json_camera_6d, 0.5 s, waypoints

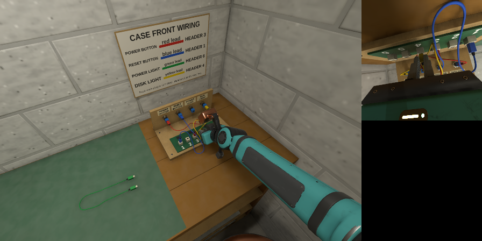R 110 52 791, -33 -7 94, -89 35 -29, 11. Camera 658, -5 -71 -71
{"arm": {"position": [0.110, 0.052, 0.791], "rotation": [0.314, 0.933, 0.177, -0.889, 0.354, -0.291], "gripper": 0.011}}

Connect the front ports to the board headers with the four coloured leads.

{"arm": {"position": [0.115, 0.049, 0.766], "rotation": [0.314, 0.933, 0.174, -0.889, 0.354, -0.289], "gripper": 0.028}}
